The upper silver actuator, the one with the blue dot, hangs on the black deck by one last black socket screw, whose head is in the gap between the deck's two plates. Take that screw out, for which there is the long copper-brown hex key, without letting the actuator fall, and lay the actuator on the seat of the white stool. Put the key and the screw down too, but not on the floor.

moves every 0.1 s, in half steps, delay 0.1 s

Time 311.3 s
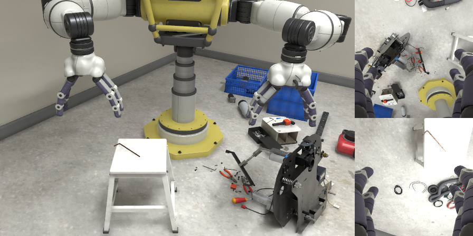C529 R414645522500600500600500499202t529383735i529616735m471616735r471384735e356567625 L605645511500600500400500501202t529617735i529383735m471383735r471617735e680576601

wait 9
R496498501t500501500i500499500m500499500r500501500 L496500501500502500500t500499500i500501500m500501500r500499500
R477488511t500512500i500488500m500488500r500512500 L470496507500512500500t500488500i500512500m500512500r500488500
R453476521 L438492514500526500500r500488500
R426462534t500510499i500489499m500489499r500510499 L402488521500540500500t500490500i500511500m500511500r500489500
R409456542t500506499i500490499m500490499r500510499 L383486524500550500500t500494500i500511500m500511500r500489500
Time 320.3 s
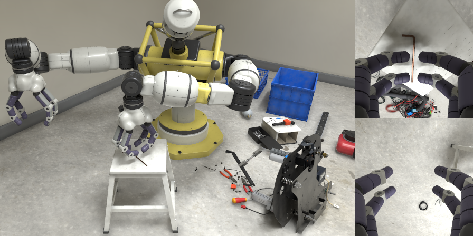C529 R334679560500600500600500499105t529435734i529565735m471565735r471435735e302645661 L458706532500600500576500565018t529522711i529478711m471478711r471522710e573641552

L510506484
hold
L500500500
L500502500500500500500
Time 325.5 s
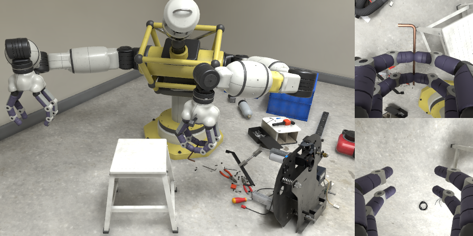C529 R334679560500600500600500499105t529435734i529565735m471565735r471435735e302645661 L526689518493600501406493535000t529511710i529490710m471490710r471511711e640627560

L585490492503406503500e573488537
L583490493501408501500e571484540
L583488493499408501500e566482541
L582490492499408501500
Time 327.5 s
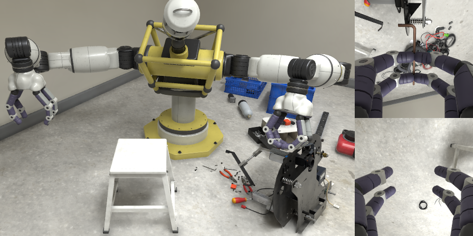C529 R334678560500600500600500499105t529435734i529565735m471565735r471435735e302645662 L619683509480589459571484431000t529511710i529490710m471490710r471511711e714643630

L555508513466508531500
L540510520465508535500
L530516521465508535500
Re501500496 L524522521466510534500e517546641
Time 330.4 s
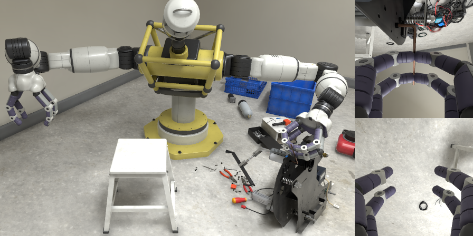C529 R334679560500600500600500499105t529435734i529565735m471565735r471435735e302645661 L629693517438551439565489425000t529511710i529490710m471490710r471511711e723659678

L497502500499496499500
L499500501499494499500
L500500503496492499500
L499500504496492499500
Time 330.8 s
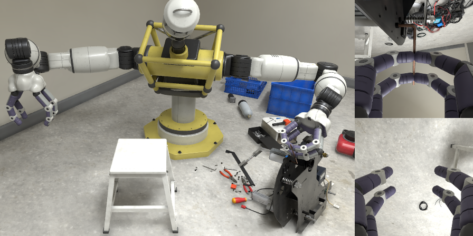C529 R334679560500600500600500499105t529435734i529565735m471565735r471435735e302645661 L629693517440551438566488426000t529511710i529490710m471490710r471511711e723659678

L499498507494492497500
hold
L500498506
hold
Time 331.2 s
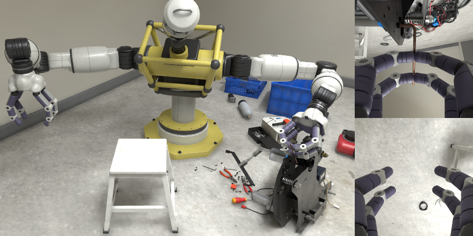C529 R334679560500600500600500499105t529435734i529565735m471565735r471435735e302645661 L629693517444549433570484430000t529511710i529490710m471490710r471511710e723659681

hold
hold
L497502497506494494500
L492504494510488487500
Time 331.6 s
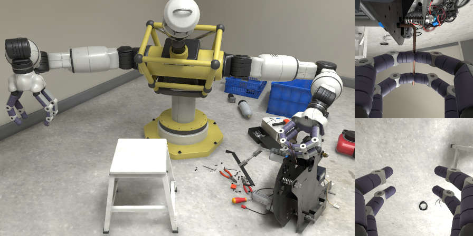C529 R334679560500600500600500499105t529435734i529565735m471565735r471435735e302645661 L629693518444549433570484430000t529511710i529490710m471490710r471511710e723658681

L487506490513488482500
L489508489517492480500
L487510487518496482500
L489512489518496484500
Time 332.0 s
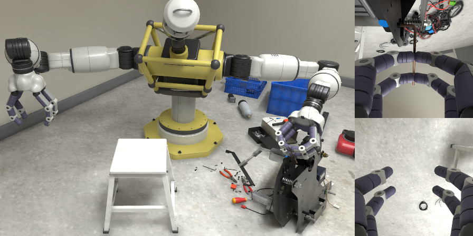C529 R334679560500600500600500499105t529435734i529565735m471565735r471435735e302645661 L627695515456561435573482434000t529511710i529490711m471490710r471511710e723654670

L493508493511496492500
L497504497
hold
L499502501501500499500
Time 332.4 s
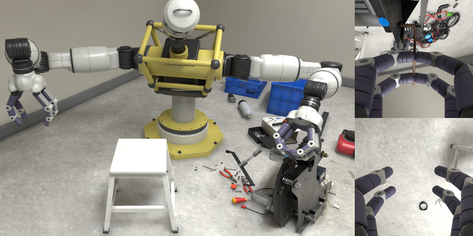C529 R335679560500600500600500499105t529435734i529565735m471565735r471435735e302645661 L626696514460567438573482434000t529511710i529490710m471490710r471511710e723653666

L499502501500500500500t500489493i500518488m500518489r500481488
R500500500 L504498507494502508500t500496498i500507497m500507497r500493497
L511492511487504516500t500501500i500499500m500499500r500501500e504518558
L511492508487502513500t500503500i500497500m500497500r500503500
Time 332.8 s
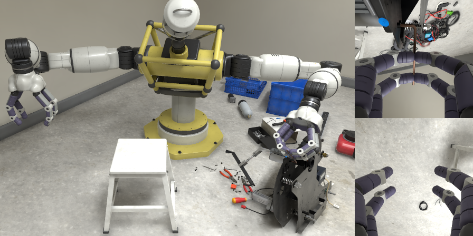C529 R334679560500600500600500499105t529435734i529565735m471565735r471435735e302645661 L627695515457563436573482434000t529512710i529490711m471490711r471511711e723655672

R500500500 Lt500506500i500495500m500495500r500505500
L499498501t500507500i500489500m500491500r500509500
Li500490500r500509500
L500502500i500495500r500504500
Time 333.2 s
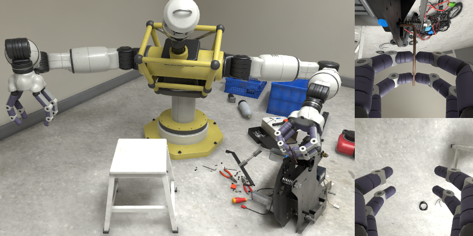C529 R334679560500600500600500499105t529435734i529565735m471565735r471435735e302645661 L627694516454559433573482434010t529518710i529482711m471483710r471518710e723656675

R500502500
L500496500501502501500i500501500r500499500
R499500501 L500482503499506504500t500500501
L499468504497508508500
